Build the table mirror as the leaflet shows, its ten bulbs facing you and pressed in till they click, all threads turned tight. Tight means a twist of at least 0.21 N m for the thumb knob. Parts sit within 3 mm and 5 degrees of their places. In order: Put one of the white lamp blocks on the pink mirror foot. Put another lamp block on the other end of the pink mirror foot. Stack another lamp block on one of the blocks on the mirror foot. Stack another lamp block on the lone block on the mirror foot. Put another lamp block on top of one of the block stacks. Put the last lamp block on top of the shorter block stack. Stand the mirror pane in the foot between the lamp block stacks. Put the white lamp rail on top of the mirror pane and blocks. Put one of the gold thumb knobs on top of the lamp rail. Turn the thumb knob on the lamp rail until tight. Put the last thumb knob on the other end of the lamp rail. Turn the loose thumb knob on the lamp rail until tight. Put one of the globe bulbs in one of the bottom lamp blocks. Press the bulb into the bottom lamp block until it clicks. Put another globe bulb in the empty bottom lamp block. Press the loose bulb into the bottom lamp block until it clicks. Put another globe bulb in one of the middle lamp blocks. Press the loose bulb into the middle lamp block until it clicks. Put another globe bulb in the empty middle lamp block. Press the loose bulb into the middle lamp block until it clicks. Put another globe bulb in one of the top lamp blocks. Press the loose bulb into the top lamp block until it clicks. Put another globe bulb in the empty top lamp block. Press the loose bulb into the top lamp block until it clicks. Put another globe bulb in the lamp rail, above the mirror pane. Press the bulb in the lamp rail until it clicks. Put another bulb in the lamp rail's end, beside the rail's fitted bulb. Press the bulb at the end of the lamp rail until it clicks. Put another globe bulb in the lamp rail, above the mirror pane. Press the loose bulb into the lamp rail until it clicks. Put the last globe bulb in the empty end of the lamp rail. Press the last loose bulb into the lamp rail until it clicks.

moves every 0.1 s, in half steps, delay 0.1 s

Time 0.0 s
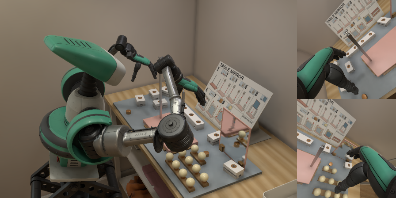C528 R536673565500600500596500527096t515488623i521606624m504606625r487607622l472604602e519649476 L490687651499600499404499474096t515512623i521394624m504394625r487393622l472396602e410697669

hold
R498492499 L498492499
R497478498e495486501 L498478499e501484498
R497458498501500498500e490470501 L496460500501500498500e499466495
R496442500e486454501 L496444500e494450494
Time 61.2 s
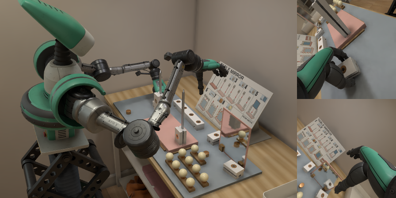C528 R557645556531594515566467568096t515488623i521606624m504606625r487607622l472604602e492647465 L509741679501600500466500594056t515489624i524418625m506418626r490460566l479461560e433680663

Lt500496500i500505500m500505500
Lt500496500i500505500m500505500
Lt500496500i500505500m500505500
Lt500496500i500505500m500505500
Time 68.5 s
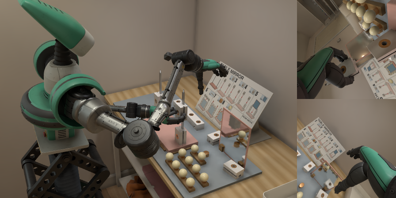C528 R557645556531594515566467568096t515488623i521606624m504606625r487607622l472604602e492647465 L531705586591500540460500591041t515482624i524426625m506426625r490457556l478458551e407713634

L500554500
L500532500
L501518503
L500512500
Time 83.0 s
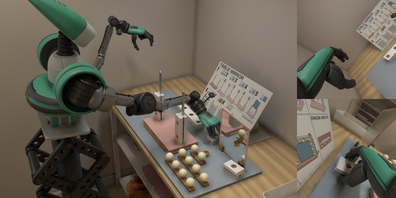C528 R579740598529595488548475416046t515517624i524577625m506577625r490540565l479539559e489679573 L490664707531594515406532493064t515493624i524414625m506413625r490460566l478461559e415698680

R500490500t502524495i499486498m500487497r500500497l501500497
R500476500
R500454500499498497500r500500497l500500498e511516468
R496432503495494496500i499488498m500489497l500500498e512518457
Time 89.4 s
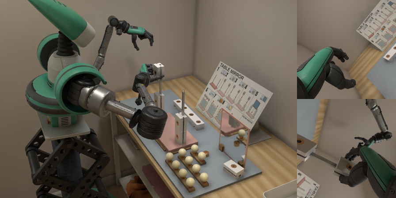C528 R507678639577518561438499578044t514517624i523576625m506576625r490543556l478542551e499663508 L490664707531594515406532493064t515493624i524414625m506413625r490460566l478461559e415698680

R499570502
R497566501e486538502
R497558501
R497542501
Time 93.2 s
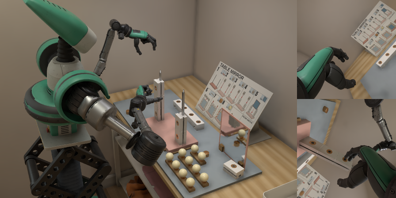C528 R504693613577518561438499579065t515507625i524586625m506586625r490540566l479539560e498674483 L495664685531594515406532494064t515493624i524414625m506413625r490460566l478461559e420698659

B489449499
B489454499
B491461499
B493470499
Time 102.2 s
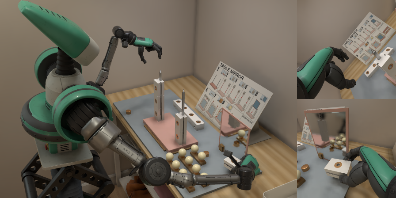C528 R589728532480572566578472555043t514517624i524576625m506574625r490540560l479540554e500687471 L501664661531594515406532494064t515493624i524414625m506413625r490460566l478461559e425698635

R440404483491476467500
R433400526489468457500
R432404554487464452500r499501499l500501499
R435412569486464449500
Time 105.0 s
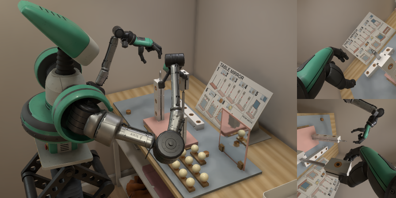C528 R531652586558566547436500577043t516517624i523576625m507574625r490543556l478541551e513666479 L501664661531594515406532494064t515493624i524414625m506413625r490460566l478461559e425698635

R496506503499502502500
R496508503499504502500
R497510501499504502500
R500510500
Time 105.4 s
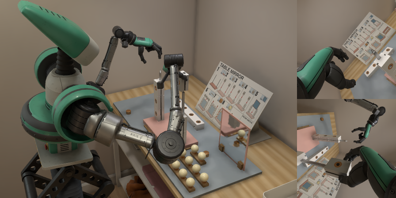C528 R530653587558567546438500578043t516517624i523576625m507574625r490543556l478541551e513666479 L501664661531594515406532494064t515493624i524414625m506413625r490460566l478461559e425698635

R500510500
R498510499
R498512499
R498512499
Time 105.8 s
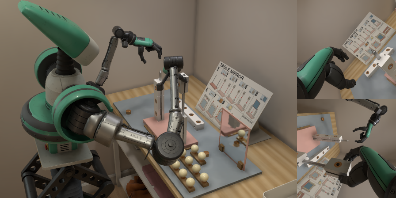C528 R530656587558568545438500579043t516517624i524576625m507574625r490543556l478541551e512668479 L501664661531594515406532494064t515493624i524414625m506413625r490460566l478461559e425698635

R500510500
R500510500
R500512500
R498512499
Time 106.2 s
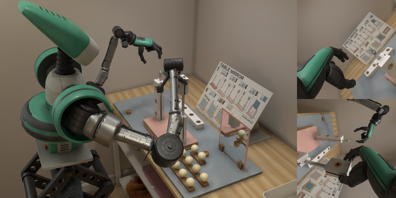C528 R530658587558568546438500579043t516517624i524576625m507574625r490543556l478541551e512669478 L501664661531594515406532494064t515493624i524414625m506413625r490460566l478461559e425698635

R498510499
R500508500
R500506500
Rt502530492
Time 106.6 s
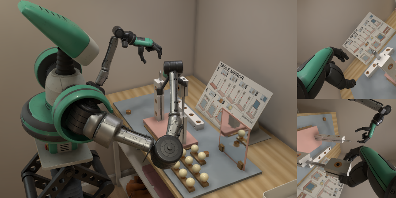C528 R530660587558568546438500579043t516517624i524576625m507574625r490543556l478541551e511670477 L501664661531594515406532494064t515493624i524414625m506413625r490460566l478461559e425698635

hold
hold
R500514500
R500532500
R498554499
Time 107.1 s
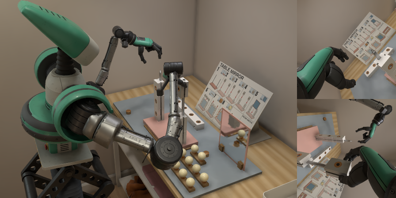C528 R530663587558568545438500579043t515517624i523576625m507574625r490543556l478541551e511671476 L501664661531594515406532494064t515493624i524414625m506413625r490460566l478461559e425698635

R498562499
R498568499
R497568501
R497566501
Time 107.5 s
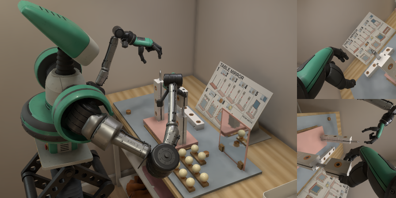C528 R530676587558568545438500579043t515517624i523576625m507574625r490543556l478541551e507677472 L501664661531594515406532494064t515493624i524414625m506413625r490460566l478461559e425698635

R499558502
R500542500
R500528500
R497516501
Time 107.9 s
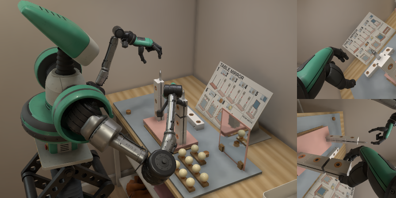C528 R530685587558568546438500579043t515517624i523576625m507574625r490543556l478541551e504680470 L501664661531594515406532494064t515493624i524414625m506413625r490460566l478461559e425698635

R497510501
hold
R500502500
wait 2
Lt500501500i500499500
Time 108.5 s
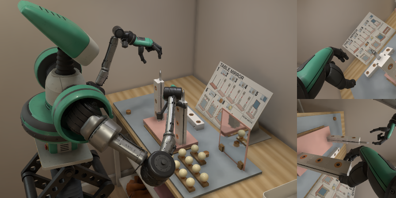C528 R530687587558568546438500579043t515517624i523576625m507574625r490543556l478541551e504680470 L501664661531594515406532494064t515493624i524414625m506413625r490460566l478461559e425698635

Lt500505500i499494501m500497500r500501505l501500501
Lt500512501i498487501m500491501r499498525l501502515
Lt500516499i498485499m499485500r497473550l499490538
Lt500514498i498488498m498484500r496445549l494458546
Lr498437527l493438527
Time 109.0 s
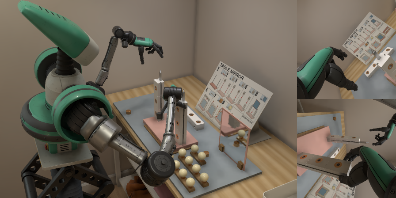C528 R530687587558568546438500579043t515517624i523576625m507574625r490543556l478541551e504680470 L501664661531594515406532494096t515509624i521397625m505399626r487436617l477450600e425698635

Lr500463505l494448504
Lr501482498l499474494
Ll500490495
Rt501516498i500492499m499493499 Lt500495501i500505501m500505499r500503499l501509504
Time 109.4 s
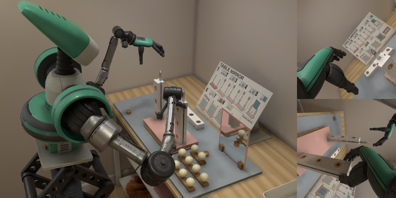C528 R530687587558568546438500579043t515517624i523576625m507574625r490543556l478541551e504680470 L501664661531594515406532494096t515512623i521394624m504394626r488394622l473398604e425698635

Rt501500500i500499500m500499500 Lt500489501i500511501m500511499r500511499
Rt500499500i500501500m500501500 Lt500486501i500512501m500511500r500511499l500510504
Rt500499500i500502500m501502500 Lt500487500i500512500m500513500r500511500
Rt500499500i500503500m500502500 Lt500492500i500507500m500508500r500506500l500503501
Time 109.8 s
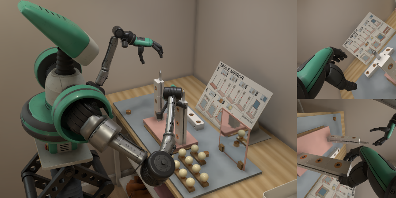C528 R530687587558568546438500579047t515514624i523577625m506575625r490543556l478541551e504681470 L501664661531594515406532494079t515500624i521407626m504405625r488406621l473411609e425698635

Rt500499500i500503500m500503500 Lt500493500i500503500m500503500r500506500
Rt501493500i500508500m500508500r500498504l500499502 Lt500497500i500501500m500502500r500502500
Rt500492500i500508500m500510500r500499503l501498505 Lt500497500m500501500r500504500l499500499
Rt500495500i500505500r500498507l500499504 Lt500489500i500506500m500504500l499500499
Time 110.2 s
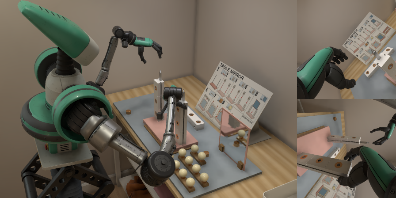C528 R530687587558568546438500579061t515508625i524585625m507583625r490542559l478540554e504681470 L501664661531594515406532494065t515492624i521412626m504412625r488413621l473414610e425698635

Rr500500504 Lt500499500i500501500m500502500l499497499
Rr500500504l500500502 Lt500497500i500502500l499497499
Rr500500502 Lt500505500m500502500
R491496496r500500502 L512508508495498502500t500503500
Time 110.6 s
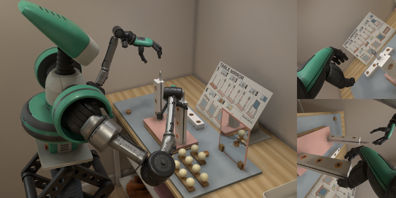C528 R530687587558568546438500579065t515507625i524586625m506586625r490541564l478540557e504681470 L501664661531594515406532494058t515488624i521415626m504414625r488415621l473416611e425698635

R478492490l500500502 L534522518485494508500
R467476476500508504500r500499501 L561540531473490514500
R467452458501524512500r500499501 L582554541466488517500
R484434446503540521500r500499501l501500501 L594568540460486519500
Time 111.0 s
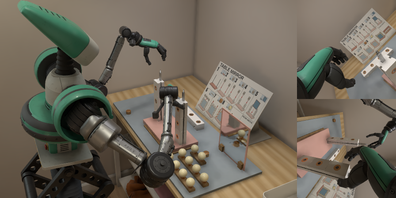C528 R525682582558570542444497583065t515507625i524586625m506586625r490541565l478540559e503679466 L511671666523597501404522484060t515490624i521415626m504416625r488415621l473416611e431693636

R510428441506554529500 L596576532462486520500
R540440448507562532500l501499501 L592584517466486517500
R563460459508564535500 L585592502471488515500
R582480472508564535500 L577598486474490512500
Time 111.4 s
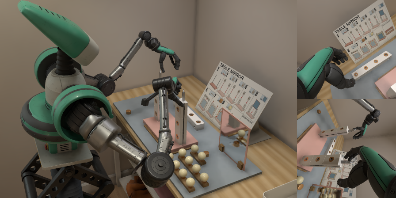C528 R531671571555580523482485597065t515507625i524586625m506586625r490540566l479539560e504675464 L528688669510597478404504473060t515490624i521415626m504416625r488415621l473416611e441686635

R593494480506564534500 L569598471481492509500
R602502486506564534500 L562600458486492507500e512502484
R607510489506564534500 L556600451489494506500e504504491
R610514492507566532500 L550600451489494504500e502502496
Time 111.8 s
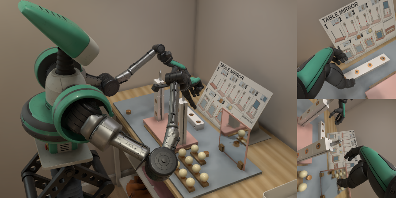C528 R550672567540592506529481594065t515507625i524586625m506586625r490540566l479539560e507675471 L541708662505594467405494468060t515490624i521415626m504416625r488415621l473416611e445685632

R612518493507566532500 L546598453489496504500e507498490
R614518492507564532500 L535588463492496503500e512498488
R615520490506564534500 L521570479
R613522489507564532500 L508544493
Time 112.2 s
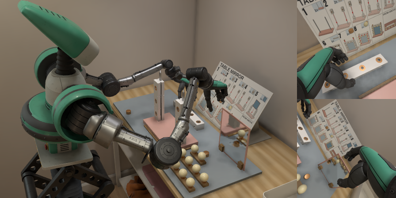C528 R572675565517599498570490571065t515507625i524586625m506586625r490540566l479539560e512672484 L548725654504592462406490466060t515490624i521415626m504416625r488415621l473416611e447684630

R611526490508562530500 L501520498
R588534493504550524500
R551542495502530514500
R521538499500512504500
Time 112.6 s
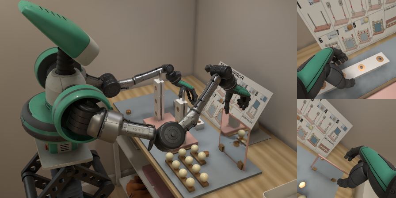C528 R588682563498600499590503543065t515507625i524586625m506586625r490540566l479539560e514666496 L548728654504592462406490466060t515490624i521415626m504416625r488415621l473416611e447685629

R505522498
hold
R500500500
hold
